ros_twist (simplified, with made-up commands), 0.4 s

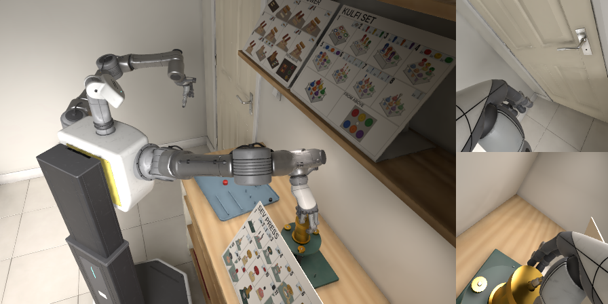R 269 -713 198, -1 1 -100, -70 -72 0, 69, tips 12 8 134, 26 93 136, 7 93 136, -11 43 71. L 661 82 318, 0 0 -100, -94 -35 0, 104, tips 9 10 133, 25 -112 135, 6 -113 135, -11 -113 131. Base. Camera -556 -848 1083, 70 40 -59, 49 -87 1

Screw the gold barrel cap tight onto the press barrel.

right_twist: {linear: {x: 0.002, y: -0.001, z: -0.001}, angular: {x: 0.02, y: 0.00, z: 2.03}}
right_gripper: {position: 0.069}
right_thumb: {thumb_x: 0.000, thumb_y: 0.000, thumb_z: 0.000}
right_index: {index_x: 0.000, index_y: 0.000, index_z: 0.000}
right_middle: {middle_x: 0.000, middle_y: 0.000, middle_z: 0.000}
right_ring: {ring_x: 0.000, ring_y: 0.000, ring_z: 0.000}
left_twist: {linear: {x: -0.001, y: 0.000, z: 0.000}, angular: {x: 0.00, y: 0.00, z: 0.00}}
left_gripper: {position: 0.104}
left_thumb: {thumb_x: 0.000, thumb_y: 0.000, thumb_z: 0.000}
left_index: {index_x: 0.000, index_y: 0.000, index_z: 0.000}
left_middle: {middle_x: 0.000, middle_y: 0.000, middle_z: 0.000}
left_ring: {ring_x: 0.000, ring_y: 0.000, ring_z: 0.000}
cmd_vel: {linear: {x: 0.000, y: 0.000}, angular: {z: 0.000}}
